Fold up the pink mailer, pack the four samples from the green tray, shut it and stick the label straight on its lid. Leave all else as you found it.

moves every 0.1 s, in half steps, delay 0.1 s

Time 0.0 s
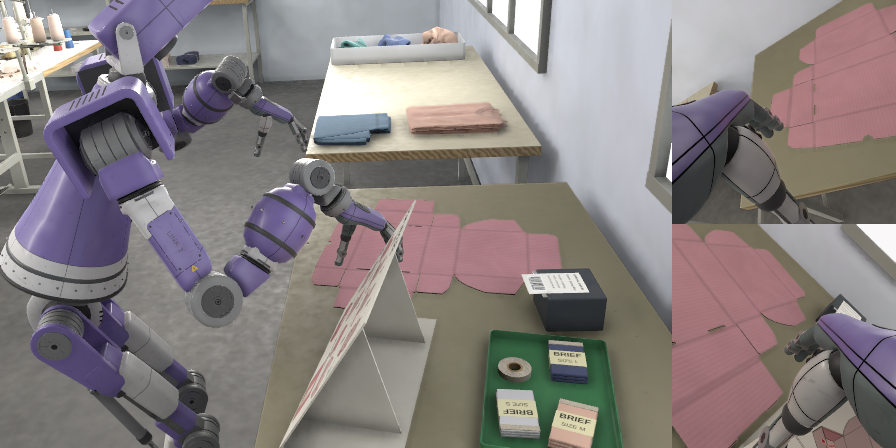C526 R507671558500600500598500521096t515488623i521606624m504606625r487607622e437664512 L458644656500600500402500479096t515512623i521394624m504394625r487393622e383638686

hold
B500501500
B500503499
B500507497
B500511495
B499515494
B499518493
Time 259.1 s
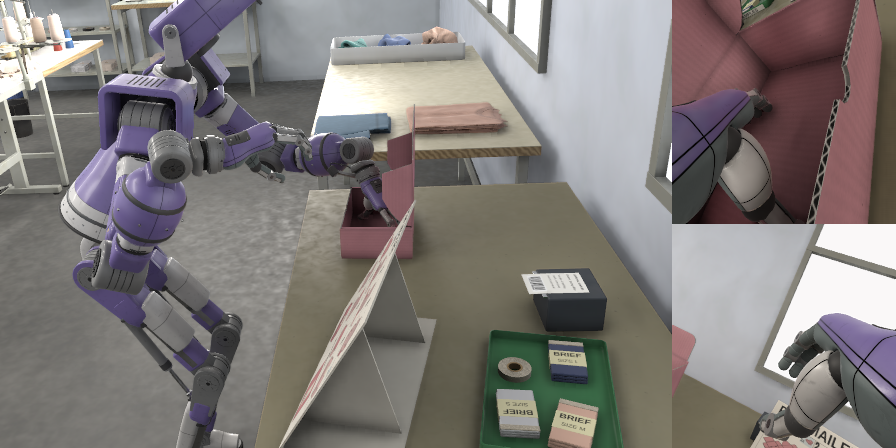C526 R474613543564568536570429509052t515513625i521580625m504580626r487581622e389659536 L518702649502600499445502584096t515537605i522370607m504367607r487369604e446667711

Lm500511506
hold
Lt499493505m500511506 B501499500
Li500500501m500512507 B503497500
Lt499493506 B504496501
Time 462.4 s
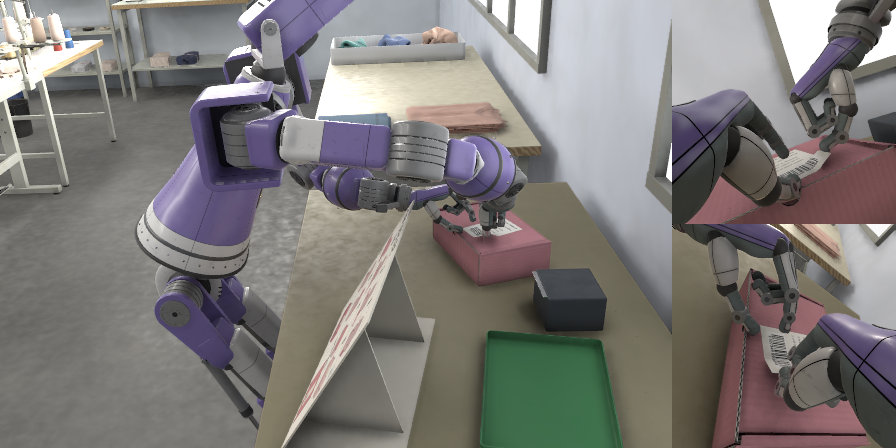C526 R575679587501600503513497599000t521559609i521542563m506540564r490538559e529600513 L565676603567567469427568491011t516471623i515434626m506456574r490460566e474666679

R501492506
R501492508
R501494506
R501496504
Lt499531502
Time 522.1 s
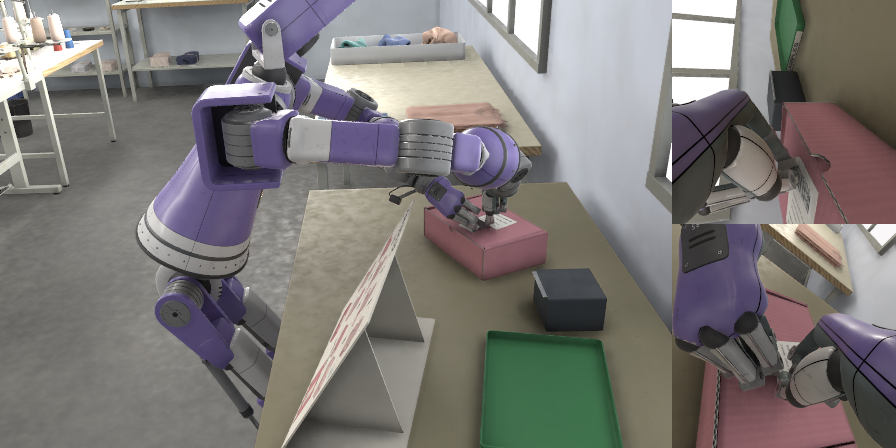C526 R579676599500600504508496600000t519557615i521542564m506540564r490538559e532602524 L571678602577563504486511598000t515464623i517452624m506456573r490459565e506632693

Lm500500497r500500497
L500500500m500500497
Lt501489497m500500497r500500497
hold
Li502512495m500500497r500499497
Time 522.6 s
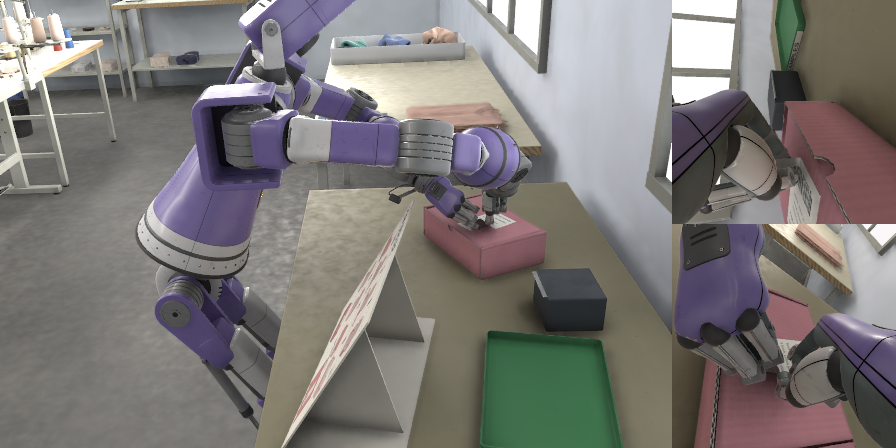C526 R579676599500600504508496600000t519557615i521542564m506540564r490538559e532602524 L571677602577563504486511598000t515464623i517452624m506456568r490459560e506632693

hold
Lm500500497r500499498
hold
Lm500499498r500499499
hold
hold
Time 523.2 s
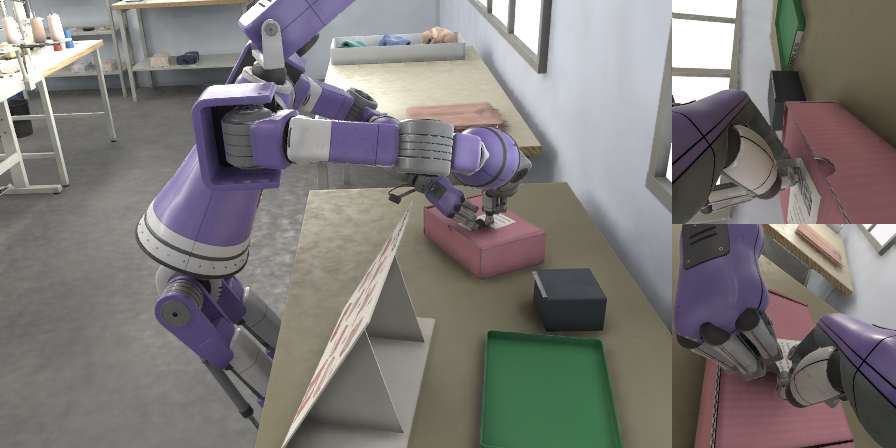C526 R579676599500600504508496600000t519557615i521542564m506540564r490538559e532602524 L571677602577563504486511598000t515464623i517452624m506455563r490457556e506632693

hold
R503500492
R508500485
R513500476e499500494
R516502470
R516504468
R512510471
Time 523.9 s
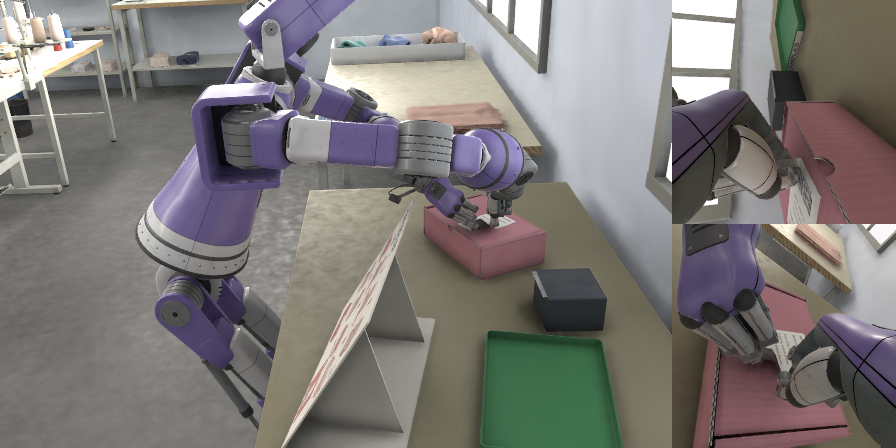C526 R581676595501600504508496600000t519557615i521542564m506540564r490538559e532602522 L571677602577563504486511598000t515464623i517452624m506455563r490457556e506632693

R511512475
R509514479
R506516487
R503516494
R500518500
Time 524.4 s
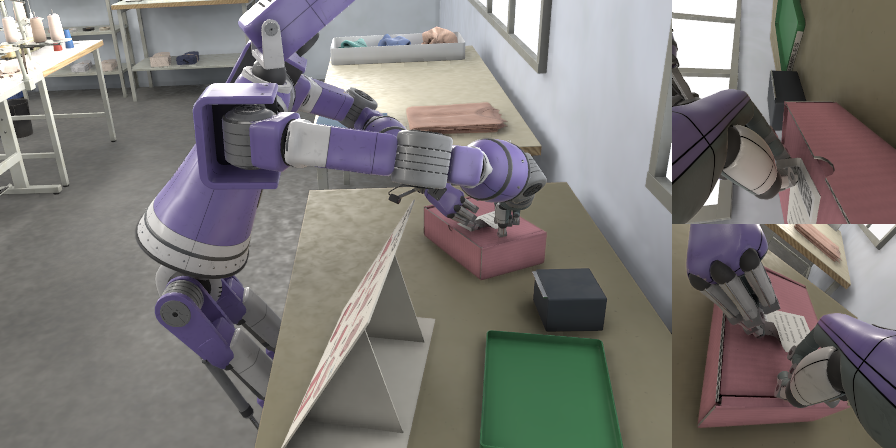C526 R584680589500600504509496600000t519557615i521542564m506540564r490538559e531606520 L571677602577563504486511598000t515464623i517452624m506455563r490457556e506632693

R500520500t500502499
R500524502t500499500
R499524504t499497501 Lt501487495i502513494r500499499
R497522504t499495501 Lt501484494i503516492
Rt498495501 Lt502480492i503519490
